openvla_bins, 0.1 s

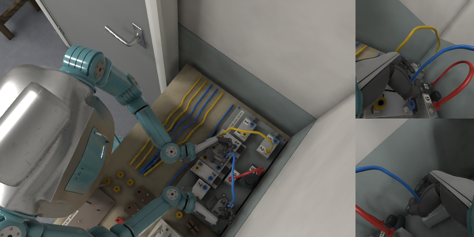R 193 304 1278, 91 -31 28, 38 89 -24, 12, tips 18 28 106, 18 67 108, 6 44 74. L 193 140 1322, 84 53 7, -51 83 -22, 12, tips 18 -28 106, 17 -66 108, 7 -44 74. Base. Camera 1406, -1 -26 -97

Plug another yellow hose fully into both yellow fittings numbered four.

121 130 124 128 128 128 31 128 128 128 128 127 128 128 128 128 122 127 126 130 130 128 31 128 128 128 128 128 128 128 128 128 128 128 128
